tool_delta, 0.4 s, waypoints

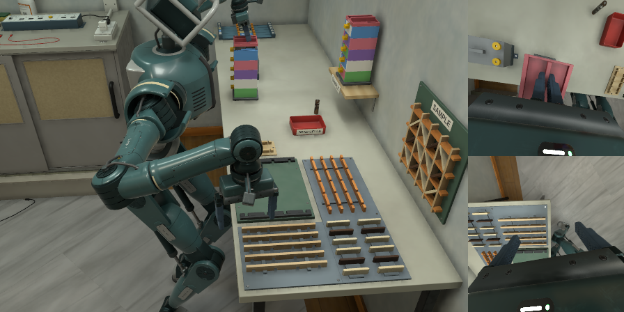R 20 714 740, 1 100 0, -96 1 -26, 110. L 53 689 1794, 26 97 1, 2 0 -100, 7. Base. Camera 960, -1 59 81, 100 1 0

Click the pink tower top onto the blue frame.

R500500500500500500500 L498501511499501501497 B500500500
